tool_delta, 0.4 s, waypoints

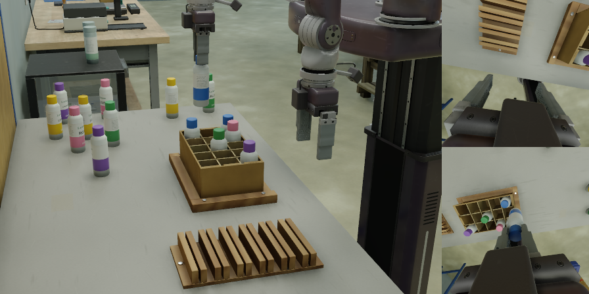R -51 341 1457, -1 100 0, -25 -1 97, 27. L 184 428 1088, -1 100 0, -26 0 97, 94. Base. Camera 625, 0 37 93, 100 0 0

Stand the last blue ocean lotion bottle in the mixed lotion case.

R486466546501499500490 L500500500 B500500500
